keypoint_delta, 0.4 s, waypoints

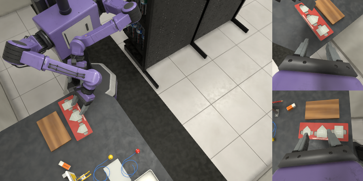R -287 1038 404, -46 77 -45, -70 0 72, 62. L -324 1052 572, -15 71 -69, -98 0 21, 60. Camera 1153, 2 90 44, 100 -2 0

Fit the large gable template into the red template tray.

done
